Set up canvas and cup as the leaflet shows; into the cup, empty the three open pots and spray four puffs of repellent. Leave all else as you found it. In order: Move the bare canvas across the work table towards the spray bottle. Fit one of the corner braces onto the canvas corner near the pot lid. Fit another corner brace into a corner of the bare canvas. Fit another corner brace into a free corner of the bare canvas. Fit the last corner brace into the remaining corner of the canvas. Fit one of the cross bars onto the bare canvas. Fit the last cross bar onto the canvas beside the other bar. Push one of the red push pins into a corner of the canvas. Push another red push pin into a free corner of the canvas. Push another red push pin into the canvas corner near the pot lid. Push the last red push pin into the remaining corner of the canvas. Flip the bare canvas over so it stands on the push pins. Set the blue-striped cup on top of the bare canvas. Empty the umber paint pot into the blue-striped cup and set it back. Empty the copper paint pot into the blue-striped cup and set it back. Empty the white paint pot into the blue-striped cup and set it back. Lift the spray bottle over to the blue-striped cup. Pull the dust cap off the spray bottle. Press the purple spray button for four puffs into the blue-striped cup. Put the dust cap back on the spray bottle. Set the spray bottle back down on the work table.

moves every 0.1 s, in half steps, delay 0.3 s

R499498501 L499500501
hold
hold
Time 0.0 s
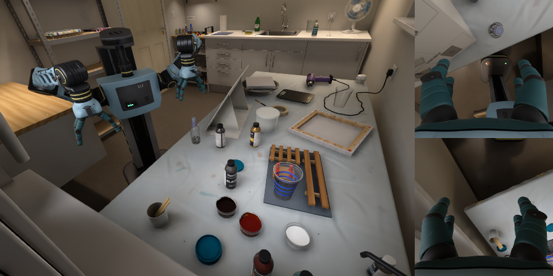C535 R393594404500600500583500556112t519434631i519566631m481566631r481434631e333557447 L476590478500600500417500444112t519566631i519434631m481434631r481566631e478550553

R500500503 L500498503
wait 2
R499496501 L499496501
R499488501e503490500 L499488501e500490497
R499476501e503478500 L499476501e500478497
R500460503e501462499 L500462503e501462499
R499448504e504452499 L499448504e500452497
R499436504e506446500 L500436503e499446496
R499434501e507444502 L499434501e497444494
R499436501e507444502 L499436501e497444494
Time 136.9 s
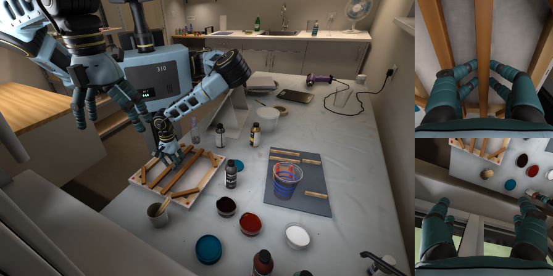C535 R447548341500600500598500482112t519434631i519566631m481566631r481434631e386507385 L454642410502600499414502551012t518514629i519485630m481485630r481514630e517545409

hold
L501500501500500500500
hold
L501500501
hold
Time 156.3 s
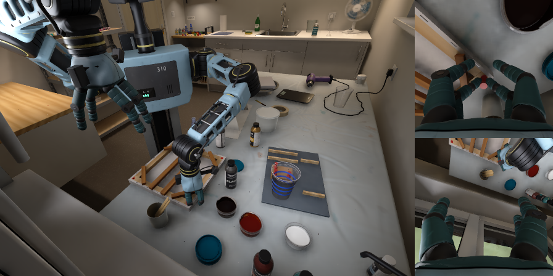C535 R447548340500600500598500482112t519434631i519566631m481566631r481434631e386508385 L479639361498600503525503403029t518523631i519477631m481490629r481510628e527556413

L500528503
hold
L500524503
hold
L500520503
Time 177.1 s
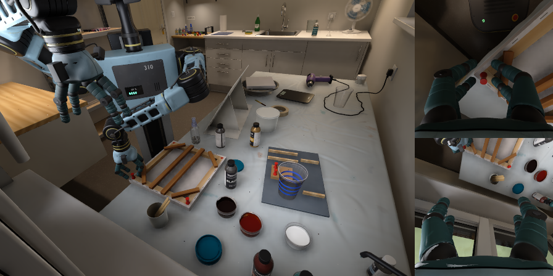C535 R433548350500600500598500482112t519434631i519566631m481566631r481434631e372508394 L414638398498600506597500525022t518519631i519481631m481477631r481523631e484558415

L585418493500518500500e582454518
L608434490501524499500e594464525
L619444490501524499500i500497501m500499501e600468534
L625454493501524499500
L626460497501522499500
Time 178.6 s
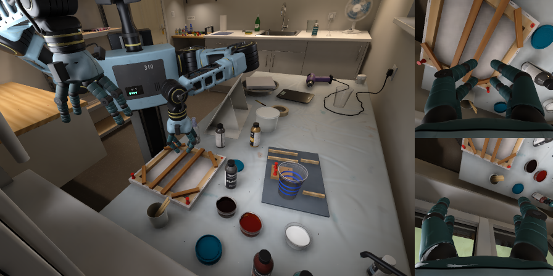C535 R434548350500600500598500482112t519434631i519566631m481566631r481434631e372508394 L473610398500600507600500494021t518519631i519481631m481481631r481519631e533543440

L630504519503514497500
L630512516501514496500e529510575
L630522513500512497500
L627530510500510497500
L624540507501510499500
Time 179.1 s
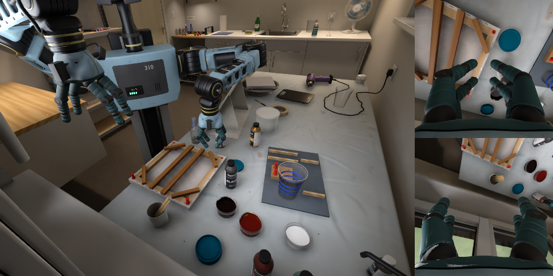C535 R434548350500600500598500482112t519434631i519566631m481566631r481434631e372508394 L500609402500600508599501484021t518519631i519481631m481481631r481519631e544546459

L624544504501510499500
L623546503500510497500
L623546503500510497500
L624546504500510497500
L622546504500510497500e500510500
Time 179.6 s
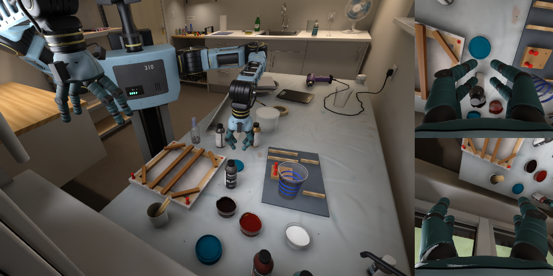C535 R434548350500600500598500482112t519434631i519566631m481566631r481434631e372508394 L529616403501600508597501476021t518519631i519481631m481481631r481519631e549550472

L612542503500508497500
L598536503500508497500
L575528502
L554520503
L531512503
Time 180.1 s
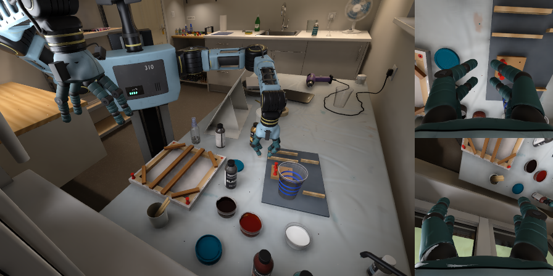C535 R434548350500600500598500482112t519434631i519566631m481566631r481434631e372508394 L551625403502600508595501470021t518519631i519481631m481481631r481519631e549553473

hold
L501500501499502499500
hold
hold
L499498501
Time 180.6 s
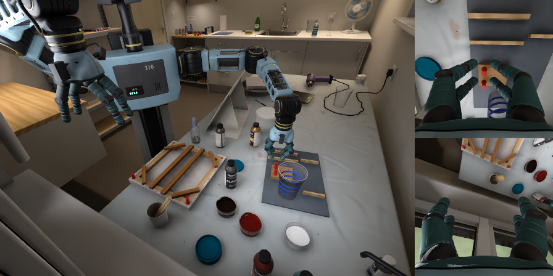C535 R434548350500600500598500482112t519434631i519566631m481566631r481434631e372508394 L563629403502600508595500468021t518519631i519481631m481481631r481519631e549554472

L497512500
L499536499
L497550497
L497548497
L496534499
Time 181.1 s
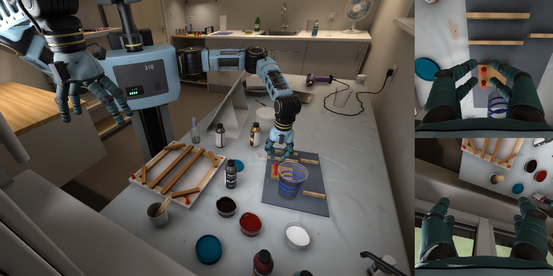C535 R434548350500600500598500482112t519434631i519566631m481566631r481434631e372508394 L563630403503600508594500467021t518519631i519481631m481481631r481519631e549554472

L497522503
L497510503
hold
hold
hold
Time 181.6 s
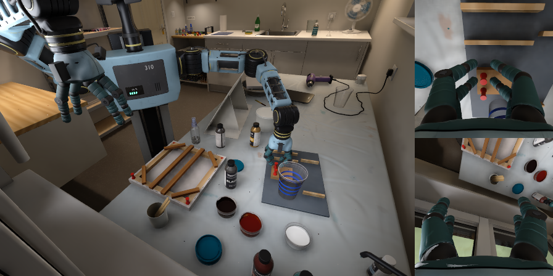C535 R434548350500600500598500482112t519434631i519566631m481566631r481434631e372508394 L563638402503600508594500467021t518519631i519481631m481481631r481519631e548557469

hold
hold
L496498501
hold
L494498500
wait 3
Lm500508500r500492500
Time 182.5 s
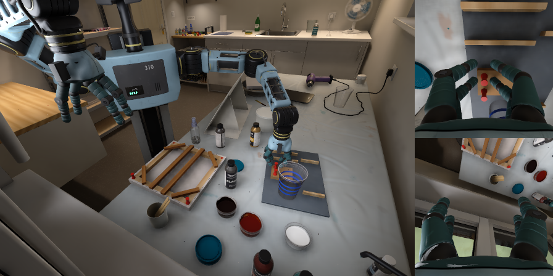C535 R434548350500600500598500482112t519434631i519566631m481566631r481434631e372508394 L562639402503600508594500467021t518519631i519481631m481481631r481519631e548557469

Lm500522491r500478491
Lm500522491r500478491
Lm500521489r500479489
Lm500521489r500480489
hold
hold
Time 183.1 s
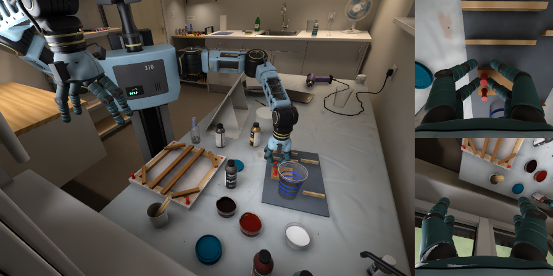C535 R434548350500600500598500482112t519434631i519566631m481566631r481434631e372508394 L562639402503600508594500467021t518519631i519481631m481490629r481510629e548557469

Lm500520489
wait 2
Lm500493497r500504497
Lm500491498r500509498
Lm500491498r500509498
Lm500488499r500512499
Lm500492502r500508502
Lm500496504r500504504
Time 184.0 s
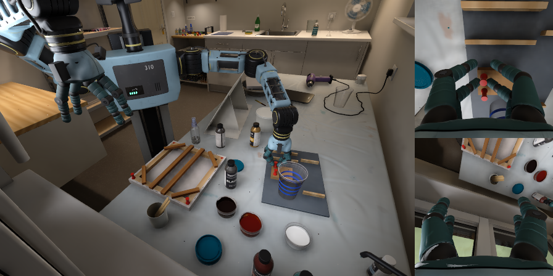C535 R434548350500600500598500482112t519434631i519566631m481566631r481434631e372508394 L562639402503600508594500467021t518519631i519481631m481485627r481514627e548557469

Lm500500504r500500504
Lm500502503
hold
Lr500499501
hold
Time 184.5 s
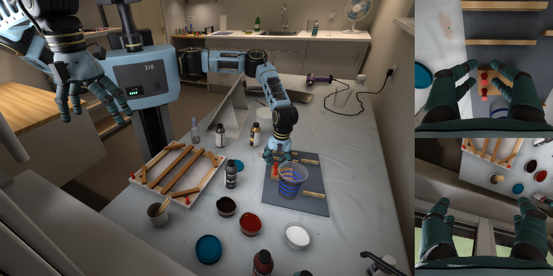C535 R434548350500600500598500482112t519434631i519566631m481566631r481434631e372508394 L562639402503600508594500467021t518519631i519481631m481477630r481522630e548557469

hold
L499500504
L500502506
L501502507
hold
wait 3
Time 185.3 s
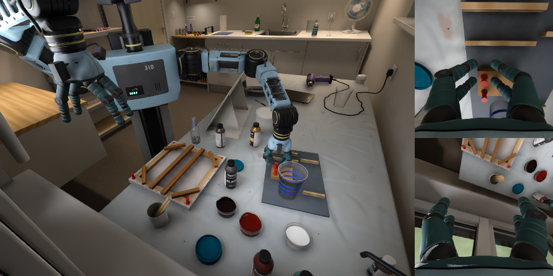C535 R434548350500600500598500482112t519434631i519566631m481566631r481434631e372508394 L562639403503600508594500467021t518519631i519481631m481479631r481521631e548557469

Lm500515498r500485498
Lm500522492r500478492
Lm500522491r500478491
Lm500521489r500479489
Lm500521489r500479489
hold
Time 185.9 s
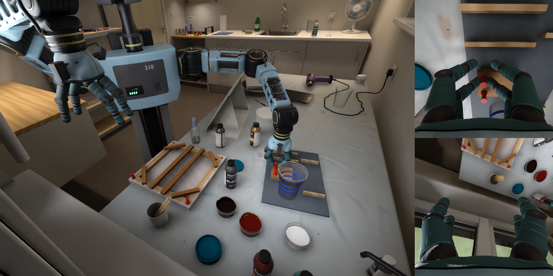C535 R434548350500600500598500482112t519434631i519566631m481566631r481434631e372508394 L563639403503600508594500467021t518519631i519481631m481489629r481511629e548557470

Lm500520489
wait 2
L497490500r500480489
L497476500
L496446501e503480506
L490422501501500499500
L463414497504504490500
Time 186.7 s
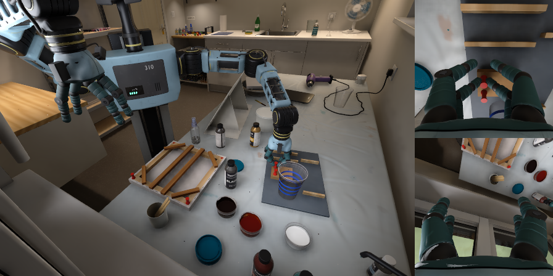C535 R434548350500600500598500482112t519434631i519566631m481566631r481434631e372508394 L563639403503600508594500467021t518519631i519481631m481490629r481510629e548557470

L431426495507510482500
L401452507505518476500
L385474525499524476500
L381492549493528479500
L383500564490530481500
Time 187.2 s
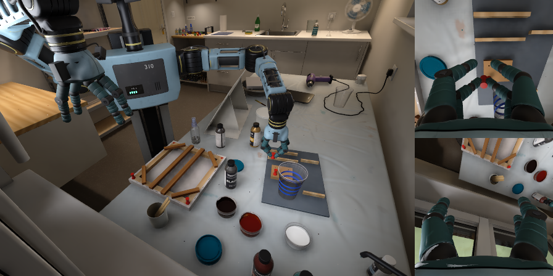C535 R434548350500600500598500482112t519434631i519566631m481566631r481434631e372507394 L556625402509599510593495464021t518519631i519481631m481490629r481510629e549553472

L386508569490530487500
L390516565493528496500
Re503504497 L395524552501528510500e500502511
L400532541510528521500
L411534531514526528500
